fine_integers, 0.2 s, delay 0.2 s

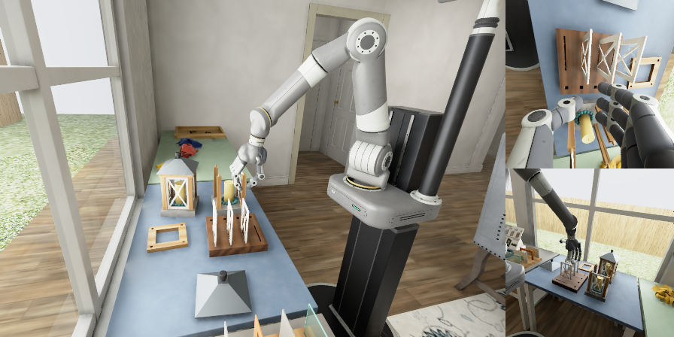R 462 -225 236, 19 -8 -98, 97 -10 20, 23, tips 0 -24 176, 30 22 179, 0 22 178, -30 22 178. Base. Camera 771 648 665, -34 -87 -36, -94 34 6
46208,-22488,23555,21941,19673,1344,2340,0,-2433,17584,3034,2227,17857,0,2237,17837,-3034,2239,17825,0,0,0

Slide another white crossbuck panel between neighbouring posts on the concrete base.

47887,-16000,21420,22620,20148,1513,2418,0,-2450,17579,3034,2241,17852,0,2312,17834,-3034,2212,17818,10,0,-1
